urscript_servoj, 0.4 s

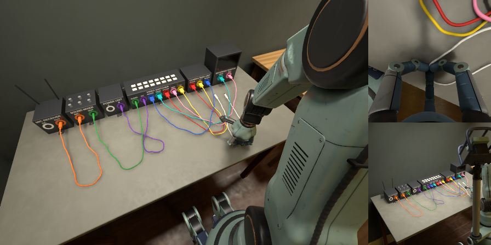R joints 32 8 134 12 30 41, 262 -173 3, 0 0 -100, 13 -99 0, 2, tips 0 -10 134, 7 5 135, -8 5 134. Torso joints 166. Base. Camera 49 180 589, 56 -25 -79, -41 -91 0
servoj([0.5507, 0.1315, 2.3372, 0.2060, 0.5179, 0.7216])
rq_move(251)
set_thumb([0.000, -0.010, 0.134])
set_index([0.007, 0.005, 0.135])
set_middle([-0.008, 0.005, 0.134])
set_torso([0.166])
set_base([0.000, 0.000, 0.0000])

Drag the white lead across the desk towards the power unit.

servoj([0.5498, 0.0929, 2.1763, 0.1546, 0.7140, 0.7846])
rq_move(255)
set_thumb([0.000, -0.010, 0.132])
set_index([0.007, 0.004, 0.133])
set_middle([0.000, 0.001, 0.133])
set_base([0.000, 0.000, -0.0002])
